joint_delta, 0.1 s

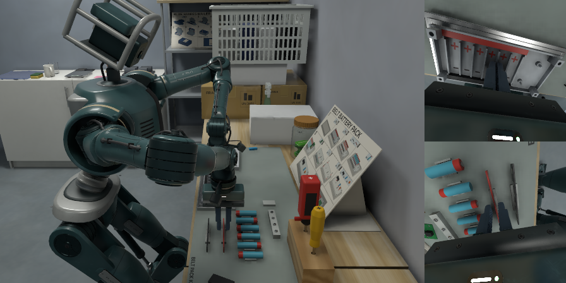R joints 109 48 -124 127 -92 67 -15, 352 -190 51, 0 -1 -100, -100 -1 0, 13. L joints 105 23 -120 122 91 -62 95, 328 67 38, -1 0 -100, 1 -100 0, 2. Torso joints 293. Base. Camera 355 -1007 643, -4 92 -38, 100 3 -1

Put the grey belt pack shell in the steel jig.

R483493494493480489509500 L500500500500501500500498
